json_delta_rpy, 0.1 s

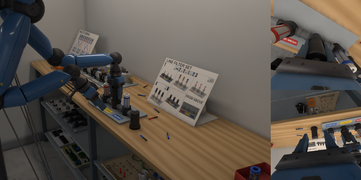R 353 -220 166, 57 0 -82, 0 100 0, 53. L 582 1 88, 1 0 -100, 27 -96 0, 48. Base. Camera -237 -1327 711, 55 76 -35, 81 -58 0

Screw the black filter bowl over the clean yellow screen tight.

{"left": {"grip": 0.72}}
